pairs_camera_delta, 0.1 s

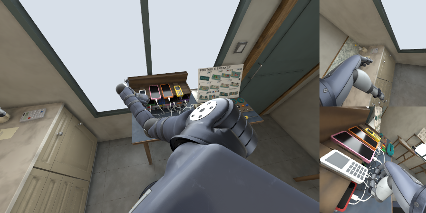R -116 -14 826, 3 59 81, 99 -14 6, 0, tips 17 38 105, 19 55 108, 7 45 62, -10 42 56, -22 42 51. L -479 -10 319, 0 65 76, 79 46 -39, 96, tips 15 12 123, 21 -106 124, 4 -106 125, -13 -107 122, -28 -104 102. Base. Head -53 50. Camera 756, 0 -65 -76

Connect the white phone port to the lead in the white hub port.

R: position x=+0 y=-2 z=+2 rotation rx=-0.1 ry=-0.1 rz=-0.1 thumb thumb_x=+2 thumb_y=+15 thumb_z=-9 index index_x=+3 index_y=-16 index_z=-11 middle middle_x=+0 middle_y=+0 middle_z=+1 ring ring_x=+0 ring_y=+0 ring_z=+0 little little_x=+1 little_y=+0 little_z=+0 | L: position x=+0 y=+0 z=+0 | base forward=+0 left=+0 turn_left=+0.0
